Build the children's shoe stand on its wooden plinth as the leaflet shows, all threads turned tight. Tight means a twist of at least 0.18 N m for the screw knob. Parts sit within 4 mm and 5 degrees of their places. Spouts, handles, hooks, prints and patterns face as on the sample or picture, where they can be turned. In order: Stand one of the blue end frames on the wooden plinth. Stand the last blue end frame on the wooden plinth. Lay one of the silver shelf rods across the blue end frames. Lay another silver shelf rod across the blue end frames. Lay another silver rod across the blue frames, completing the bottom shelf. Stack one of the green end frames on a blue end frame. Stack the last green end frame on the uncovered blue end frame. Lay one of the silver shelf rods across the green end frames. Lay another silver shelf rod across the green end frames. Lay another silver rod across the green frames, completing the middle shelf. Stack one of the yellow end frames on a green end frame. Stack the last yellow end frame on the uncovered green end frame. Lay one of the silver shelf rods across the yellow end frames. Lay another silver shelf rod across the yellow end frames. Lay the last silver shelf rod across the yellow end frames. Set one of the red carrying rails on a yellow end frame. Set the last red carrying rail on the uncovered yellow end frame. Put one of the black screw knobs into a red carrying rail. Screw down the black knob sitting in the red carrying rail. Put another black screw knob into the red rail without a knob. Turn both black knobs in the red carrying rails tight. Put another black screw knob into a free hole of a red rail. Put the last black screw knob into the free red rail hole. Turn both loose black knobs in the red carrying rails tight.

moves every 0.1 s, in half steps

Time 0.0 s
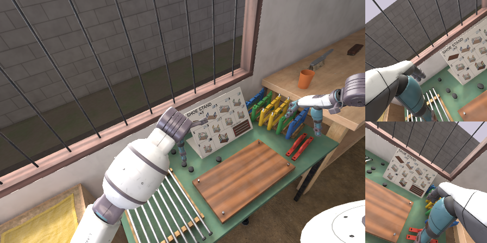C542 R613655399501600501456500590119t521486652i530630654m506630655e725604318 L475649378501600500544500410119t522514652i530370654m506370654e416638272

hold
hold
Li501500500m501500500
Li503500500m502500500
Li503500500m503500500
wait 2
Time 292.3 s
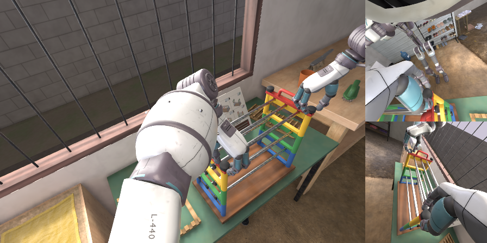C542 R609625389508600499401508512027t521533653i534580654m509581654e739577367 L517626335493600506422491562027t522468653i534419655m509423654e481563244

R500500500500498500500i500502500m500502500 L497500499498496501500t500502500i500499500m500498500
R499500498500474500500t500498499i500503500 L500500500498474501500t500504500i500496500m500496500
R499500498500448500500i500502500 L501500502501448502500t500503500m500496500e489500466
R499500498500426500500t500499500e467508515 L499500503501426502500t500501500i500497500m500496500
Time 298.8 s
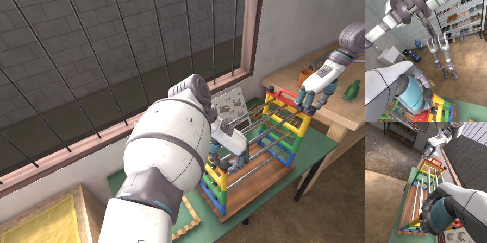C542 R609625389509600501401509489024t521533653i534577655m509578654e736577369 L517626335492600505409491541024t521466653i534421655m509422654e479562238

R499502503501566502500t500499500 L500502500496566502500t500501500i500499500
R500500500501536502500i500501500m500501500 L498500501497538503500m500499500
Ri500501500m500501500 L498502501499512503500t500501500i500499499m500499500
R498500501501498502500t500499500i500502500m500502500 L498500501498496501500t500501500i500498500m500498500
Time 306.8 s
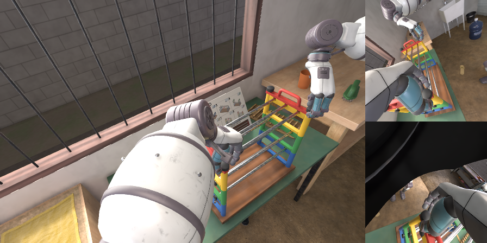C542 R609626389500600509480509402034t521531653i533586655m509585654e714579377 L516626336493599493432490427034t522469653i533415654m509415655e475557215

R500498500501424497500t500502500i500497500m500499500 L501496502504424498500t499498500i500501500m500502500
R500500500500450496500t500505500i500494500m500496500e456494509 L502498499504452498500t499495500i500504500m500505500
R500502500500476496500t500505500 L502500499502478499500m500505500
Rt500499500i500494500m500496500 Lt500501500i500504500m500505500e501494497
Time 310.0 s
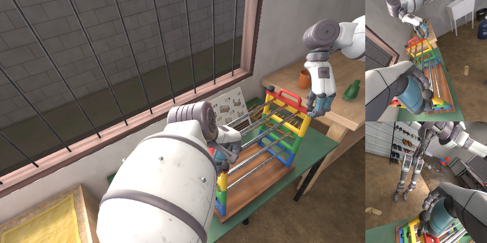C542 R609625389498600509488508401034t521530653i534585654m509585655e712579377 L516626336494600493439490421034t521469653i534415655m509415655e476556213

R500502500500440496500t500503500i500497500m500495500e446494512 L502502499504440498500t500496500i500505500m500505500e502482466
R500502500500466496500t500504500i500496500 L503498501502468499500t500495500i500506500m500506500
Rt500504500i500496500m500495500 L500498500t501500500i500506500m500501499
R500502500t500499500i500496500m500495500 Lt501500500i500506500
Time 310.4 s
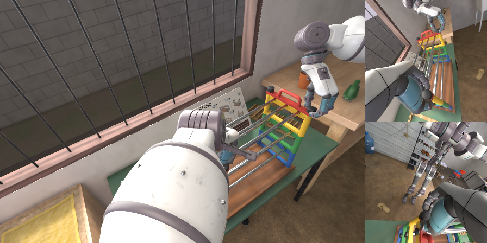C542 R609626389498600508510508401027t521533653i534581654m509580655e705578378 L516626336496600492457491410030t521469654i534422655m509416655e476553209

R500502500502504499500i500496500m500495500 L500502500503502501500i500506500
R500502500500506500500i500499500m500500499 L500502500503506501500i500503500
R498502501500526500500t500506499m500499499 L500502500500526500500t501494499i499502499m500502500
R498502501500554500500t501511498i499498499m500497498 L500502500498554501500t501490498i499503498m500503499
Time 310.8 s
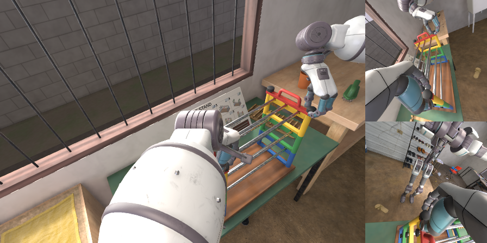C542 R609626389500600509497509400025t521533653i534579654m509578654e706579378 L516626336495600493446491416028t521468653i534423655m509418654e476555210

R499502503500576500500t501513497i499496498m500494498e559500489 L502502499498574501500t501487497i499505498m500505499e499520540
R501500502498586501500t502511498i499495499 L503500501498584501500i499507498
R500500500499592503500e579496479 L503500501497592499500t500489498i499508498m500503499e503516569
R498500501501600502500 L502500499497600499500i499509498
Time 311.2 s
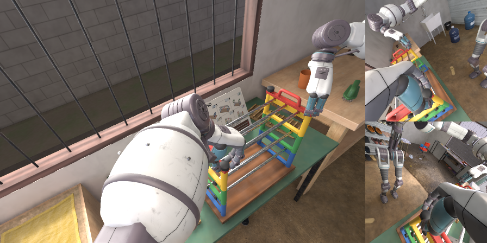C542 R609626389506600507440509421023t519534653i533578654m509578654e719578375 L517626336491600498407491463024t523466653i534422655m509421653e476559220

R499500503501604502500 L502500499497604499500e513508586
R501500502499602503500m499494498 L502500499498602501500t497490498
R501500502500596504500t505508498i500498499m499495498 L500500500498598501500t497492498i499507498e520498583
R499500503500592504500t503503500i499500500m500498499 L500502500496592502500t497497499i500503499
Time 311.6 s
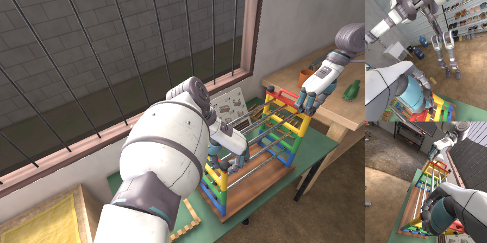C542 R609626389509600501403509479023t515535652i534577654m509579654e734576370 L517626335492600505406491532023t528465653i534422655m509422653e478561235

R499500503502582504500t503500500i500501500m500499499e544482480 L498502501496582502500t497501500i500499500m500499500e520494568
R499500503501556502500t504499500i500502500m500499499 L498502501496556502500t495502500
R502500499501528502500t505499500m499498499 L500500500499528503500i499500500m500497501
R501500497501508502500i500502500m499497499 L500500500499506503500t498501500i500500499
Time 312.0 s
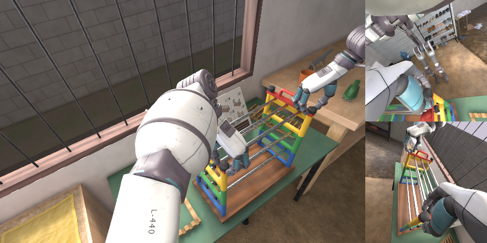C542 R608626389508600498401508511030t512531652i534579654m510584655e739574367 L517627336493600507422491562027t525467653i534420656m509421653e481560245

R503500497502494499500t506498501i500504501m499499499 L499500498499490503500t499503500i500498500m500496501
R503500497502472499500t508498500i500504500 L500500500498462501500t499504500i500497500m500497500
R501500497500450500500t507498500m500498498 L500500500500436500500e486498456
R499500498500430500500t502500500i500501500m500499499 L498500501502412499500t499500500i500496499m500499500
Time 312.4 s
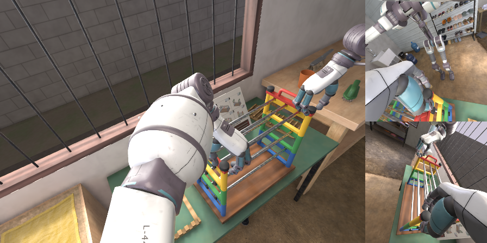C542 R609626389508600501401508486033t520529652i534583654m509582654e738575368 L517627336490599503406490534034t524471653i534417655m509418653e480561241

R499498498500416500500t500501500i500502500m500502500e453510522 L498498501502396499500t498498500m500498501e481496414
R499500498499410498500t500502501m500503501 L498498501502388499500
R499498498499412498500t501501501 L498498501502388499500t498499500e485488406
R501502497499416498500 L500500500504396498500m500499500
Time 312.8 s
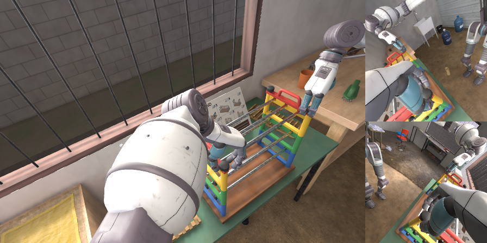C542 R609626389505600506428508431034t520530653i534584654m509585655e727578372 L516627336490599495410489457034t522469653i534414654m509416654e476559223

R502500499499422498500e435502521 L501498502504404498500i500501500e495480423
R500498500499430498500 L501496502504412498500
R500496500499436498500 L500498500504418498500
R500504500501444497500t500504500i500499501m500497500 L500502500504432498500t500497500i500502500m500501501e502476462
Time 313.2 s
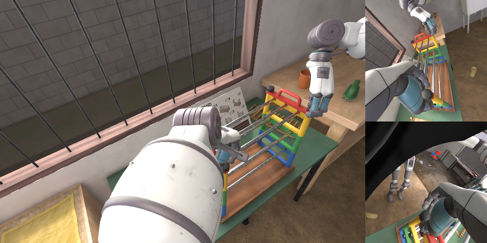C542 R609626389501600508470508405034t521530653i534584654m509585655e716579376 L516626336495600492451490413034t521469653i534415654m509415654e476555211

R500500500501464497500t500506500i500497501m500495500 L500498500504456500500t500494500i500505500m500504500
R500498500501482497500t500506500i500496500m500495500 L501496502503480501500t500499500m501500500
Rt501500500i500494500m500495500 L500500500500492500500i500505500m500500499
Ri500494500m499500500 L500500500i500505500
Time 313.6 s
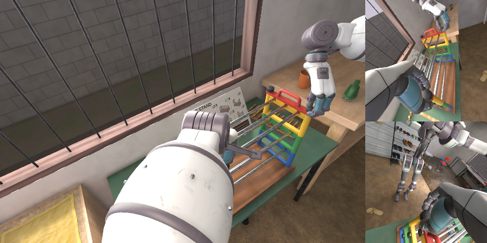C542 R609626389501600509482509402026t522533654i534579655m509580655e711579377 L516626336497600492465491407032t521469654i534421655m509413655e476552208

Ri500494500 Li500505500
Rt500504499i500499499m500498499 Lt501497500i499500500m500501500
R500500500500512500500t500511497i499497498m500494498e510494498 L500500500500510500500t501491498i499502499m500503499e496512502
R498502501500546500500t501517496i499494498m500492497 L500500500500538500500t502484496i499505498m500507498e493534510
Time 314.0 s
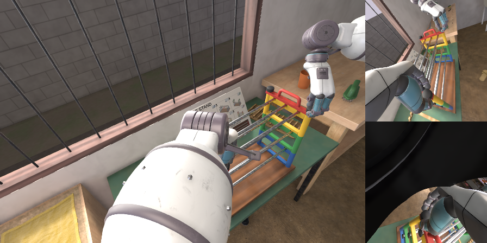C542 R609626389502600509475509404023t521534653i534578654m509579654e712578377 L516626336496600492459491409028t521467653i534421655m509416654e476553208

R498500501500574500500t501519495i498492498m499491497 L500502500500562500500t502477494i498511497m499510497
R498500501501584502500t504521494i498490497m499489496e572496480 L503502501500572500500t502475492i498514495m499509496
R500502504501584502500t507524493i498490497m499486495 L503500501500572500500t500474491i498517494m500508497
R500502504499584503500t511527492i498490497m499484494 L503502501498570501500t498472490i498519493m500508497
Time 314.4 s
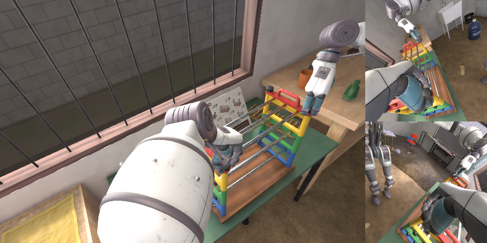C542 R609626389507600506426509433020t513536652i534574654m509580655e724577374 L516626336492600496421491439021t527463652i534420655m508422652e475560214

R500502504499574503500t509518496i499494498m499489496e560492477 L501502502498562501500t497482494i498513496m500505498
R500502504501550502500t504504500i499499500m500497500 L501500502497540499500t498496499i499503499m500500499
R499502503501526502500t504499500i500502500m500501500 L500500500497520499500t497501500i500500501m500498500
Rt505498501i500503501 Li501500500m500497500
